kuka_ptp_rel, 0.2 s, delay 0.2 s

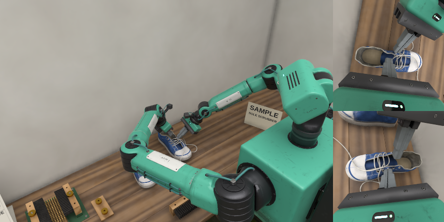R joints 91 27 -121 85 -74 20 -49, 692 -41 79, 29 57 -77, 94 -1 35, 1. L joints 80 18 -93 63 -75 62 -51, 718 8 102, -1 -45 -89, -100 2 0, 0. Torso joints 640. Base. Camera -200 650 1073, 67 -46 -59, -58 -81 -3

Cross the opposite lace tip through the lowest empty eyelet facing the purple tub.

R: PTP_REL {A1 0.08, A2 -0.08, A3 -0.09, A4 0.02, A5 -0.07, A6 -0.03, A7 0.17}
R: GRIP(0.0)
L: PTP_REL {A1 1.11, A2 -3.85, A3 -3.40, A4 -3.21, A5 -3.01, A6 2.46, A7 3.11}
L: GRIP(0.4)
